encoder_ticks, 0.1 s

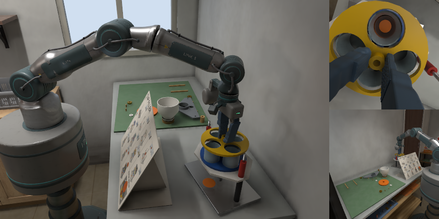R joints 21 57 51 0 71 -34, 717 -262 220, 0 0 -100, -23 97 0, 23. Torso joints 243. Base. Camera 411 -946 733, 12 86 -49, 99 -15 -1
2286,2702,2632,2049,2857,1661,23,243,0,0,2048

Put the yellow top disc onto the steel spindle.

2286,2705,2635,2049,2851,1661,0,243,0,0,2048
